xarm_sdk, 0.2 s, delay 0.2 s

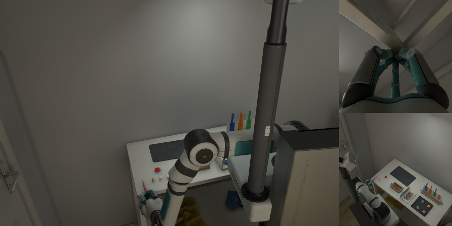R 253 568 807, 95 27 -14, -24 95 22, 12, tips 0 -16 146, 10 -3 143, 7 11 145, -8 11 144, -10 -3 143. Base. Camera -689 489 1733, 89 -4 -46, -7 -100 -4
arm.set_servo_cartesian([253.3, 567.9, 806.7, 123.2, 74.8, 138.1])
arm.set_gripper_position(65)
arm.move_thumb(0.0, -16.0, 145.6)
arm.move_index(9.7, -2.9, 142.7)
arm.move_middle(7.4, 10.7, 144.6)
arm.move_ring(-7.7, 10.7, 143.6)
arm.move_little(-10.3, -3.3, 143.2)
base.move(0.0, 0.0, 0.0)

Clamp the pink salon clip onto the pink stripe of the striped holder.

arm.set_servo_cartesian([254.7, 568.3, 822.3, 123.1, 74.8, 138.1])
arm.set_gripper_position(0)
arm.move_thumb(0.0, -4.5, 139.1)
arm.move_index(0.8, -0.4, 137.1)
arm.move_middle(-0.1, -0.3, 137.1)
arm.move_ring(-1.2, 1.2, 137.1)
arm.move_little(0.1, -0.8, 136.8)
